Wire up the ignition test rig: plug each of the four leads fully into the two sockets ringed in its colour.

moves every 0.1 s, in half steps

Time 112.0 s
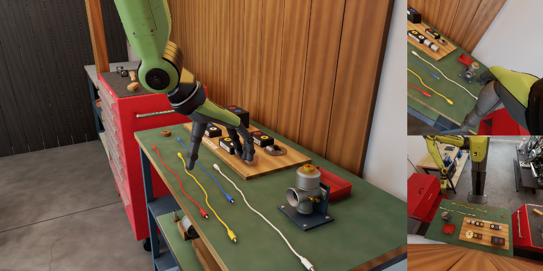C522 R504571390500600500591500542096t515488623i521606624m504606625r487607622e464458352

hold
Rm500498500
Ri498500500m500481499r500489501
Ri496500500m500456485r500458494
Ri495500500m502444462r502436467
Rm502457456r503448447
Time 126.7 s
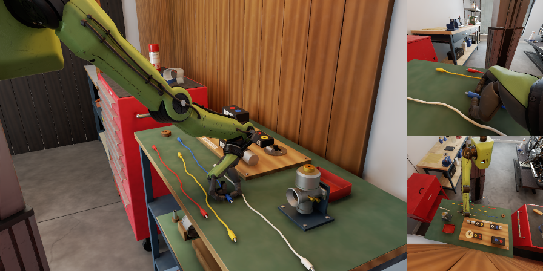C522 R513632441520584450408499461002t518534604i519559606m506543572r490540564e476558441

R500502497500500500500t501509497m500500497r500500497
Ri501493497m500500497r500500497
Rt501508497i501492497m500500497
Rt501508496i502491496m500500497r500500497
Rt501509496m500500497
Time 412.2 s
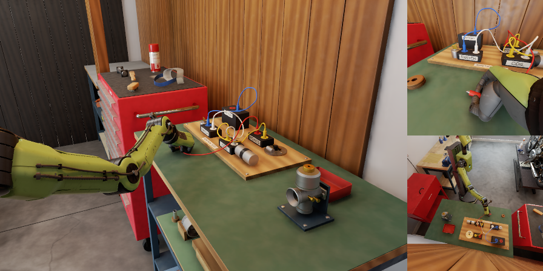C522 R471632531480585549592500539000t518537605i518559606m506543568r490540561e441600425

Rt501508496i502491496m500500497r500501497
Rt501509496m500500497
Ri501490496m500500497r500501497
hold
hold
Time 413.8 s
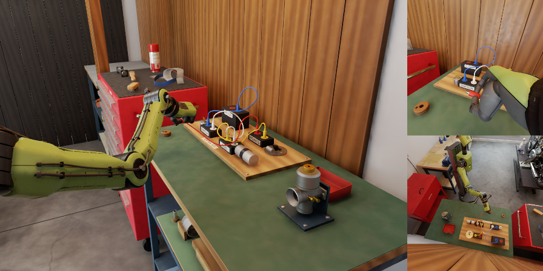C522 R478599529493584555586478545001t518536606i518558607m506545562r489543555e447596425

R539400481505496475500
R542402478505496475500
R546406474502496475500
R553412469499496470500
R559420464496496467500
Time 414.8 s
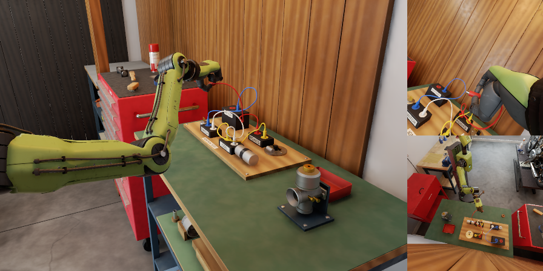C522 R507564512535582546560443555001t518536606i518558607m506545562r489543555e463584419

R561496457476502471500
R558500460474502475500
R550502463475502476500
R543502470478502482500
R532502476484502487500
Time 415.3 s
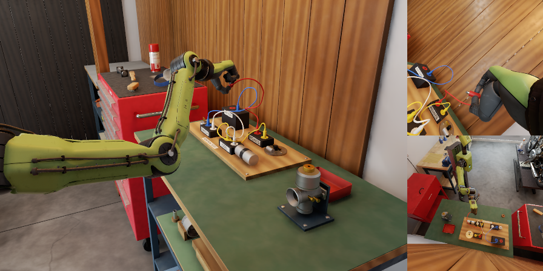C522 R522564502553580528548444567001t518536606i518558607m506545562r489543555e469582414

R517500486491502492500
hold
hold
R500500500500500500500
B500500500
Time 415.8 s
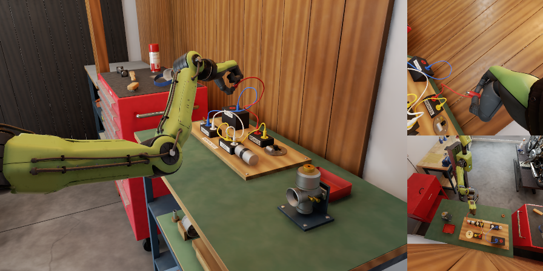C522 R524564500556579525547446570001t518536606i518558607m506545562r489543555e470581413

B505500500
B514500500
B525500498
R496504508 B535499492
Rt501505497 B545499490
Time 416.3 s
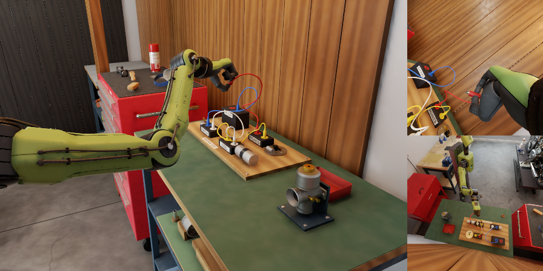C522 R521564511555579526546445570001t518536606i518558607m506545562r489543555e468581424

B553499491
B560498493
B565498492
B569498495
R500500500 B571498497
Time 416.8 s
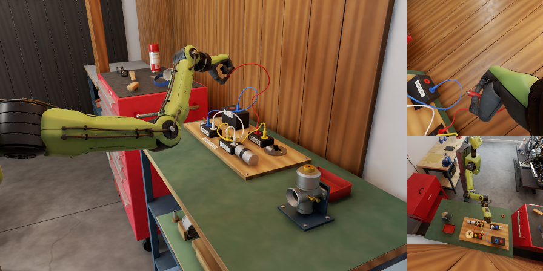C522 R520564541556579525547446570001t518536605i518558607m506545562r489543555e466581454

B571498498
B569498499
B565498501
B560498501
B553499502
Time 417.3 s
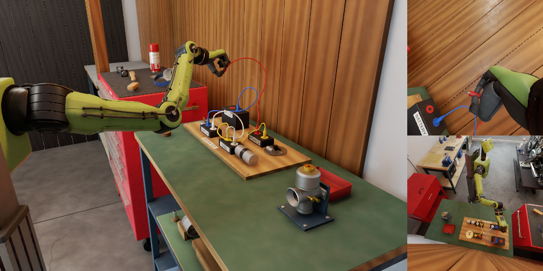C522 R519564574556579524547446569001t518536605i518558607m506545562r489543555e465581487

B545499503
B536499503
B525499502
B514499503
hold
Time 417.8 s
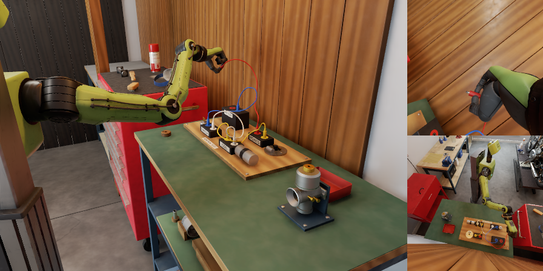C522 R517564592556579524547446570001t518536605i518558607m506545562r489543555e463581505

hold
hold
hold
hold
Rt500504498
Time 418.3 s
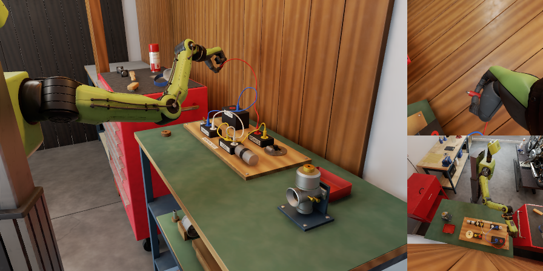C522 R517564592556579525547446570001t518536605i518558607m506545562r489543555e463581505

hold
hold
hold
hold
R504498499496498495500 B500500500
R507494496491496489500
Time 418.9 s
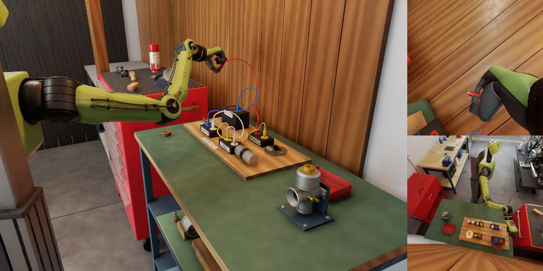C522 R517564592556579524546446570001t518536605i518558607m506545562r489543555e463581505

R510492497486492483500
R512490498483490480500
R516490500480488475500
R516488500477488472500
R514488501474488472500
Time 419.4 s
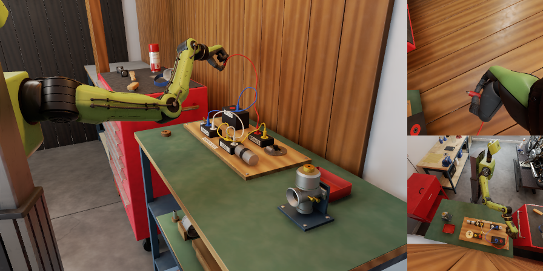C522 R521561591569570517529451582001t518536605i518558607m506545562r489543555e463580505

R514490504474486472500
R512496505474488472500
R511504507474488475500
R512514508472488476500
R512528508471488475500
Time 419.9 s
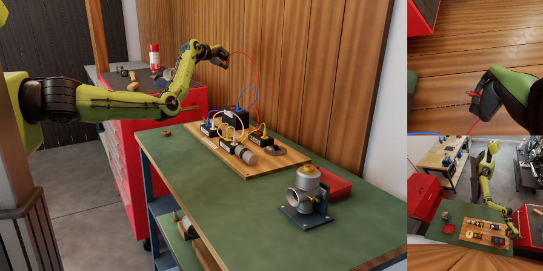C522 R525561592582556511510468594001t518536605i518558607m506545562r489543555e462579507

R512556508470488476500
R514582507469490479500
R514602504473492483500
R513608500477492488500
R511606494482494491500
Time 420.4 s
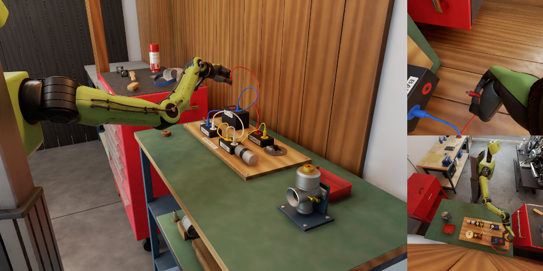C522 R529581593590543506497492600001t518536605i518558607m506545562r489543555e462586503

R508596491485496494500
R504580492490496498500
R502562496494496499500
R499534498
hold
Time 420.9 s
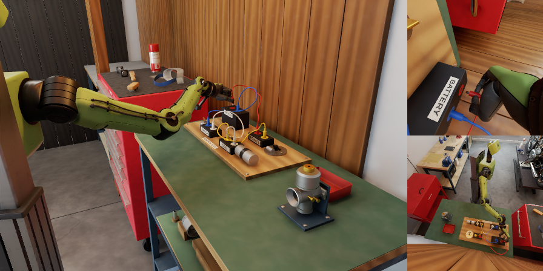C522 R531600591591541506494500600001t518536605i518558607m506545562r489543555e462593499

R498500501
hold
hold
hold
hold
R499506498503500500500
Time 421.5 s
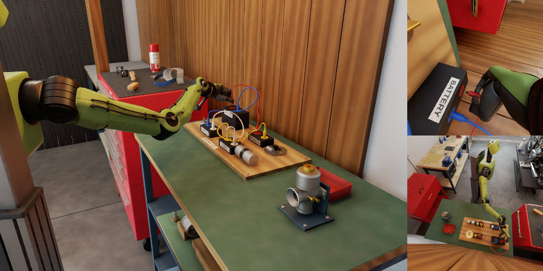C522 R531600592591541506494500600001t518536605i518558607m506545562r489543555e462593499

R499510498506498501500
R499512498
R500508500
R500508500
R500506500
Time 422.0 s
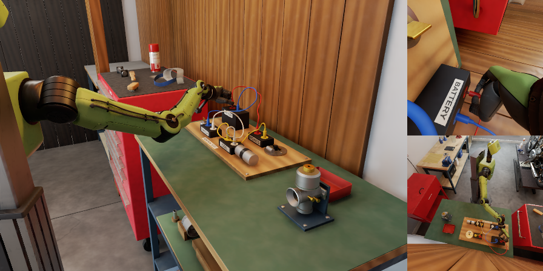C522 R531602591591541508493498600001t518536605i518558607m506545562r489543555e462594498

R499508498
R500510500500498500500
R500508500
Rt501505498i501494497
Rt501506498i501493497
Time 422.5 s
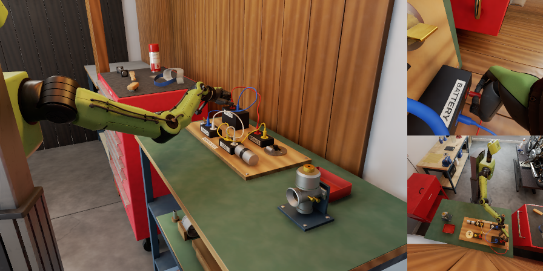C522 R530603591591541508492497600001t517536605i518558607m506545562r489543555e462595497

Rt501508497i501492496
Rt502509496i502491495
Rt502510495i502490495
hold
Rt502511495
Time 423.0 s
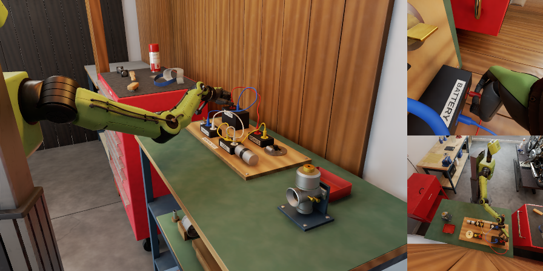C522 R530603591591541508492497600000t517537605i519558607m506545562r489543555e462595497

R502506499t503517490i503483490m500499501r500500501
R502508499t504522485i504479485
R502512499i505479485
R503516497t504523485i504478484
R503518497m500501499
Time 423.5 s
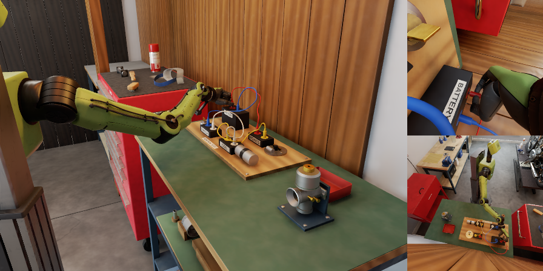C522 R530604591591541509492497600000t516537605i518558608m506544563r489543556e462595497

R504522499i505478484r500500499
R504526499
R504530499498498501500
R504528499
R504530499
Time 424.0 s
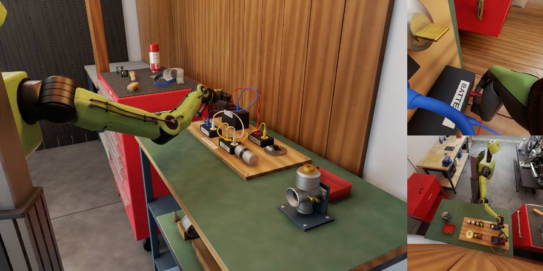C522 R530605591591540510491496599000t515538605i518559608m506545562r489543555e462595496

R504534499
R504536499
hold
R506534498
R506530498
R504522499t508521486i505478484
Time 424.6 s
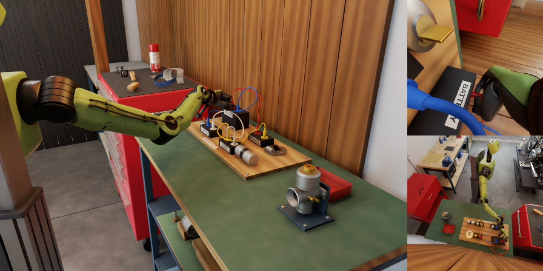C522 R530606591591540511490495599000t513538605i518559608m506545562r489543555e462596496

R506516501t504511494i502488493
R503510500496502501500t500499500i500499500
R503504500t500498500i500502500
R503498500t500499500i500501500
R503492500i500501500
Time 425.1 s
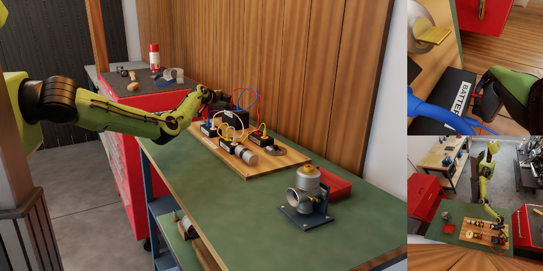C522 R530606591591541509491497600002t512536605i518560608m506545562r489543555e462596496

R503490500t500498500i499503500
R501490502t502494502i499505500m500499505r500498504
Rt504494502m500499506r500499505
Rt505496501i500502500m500500506r500500506
Rt503499500m500500506r500499506
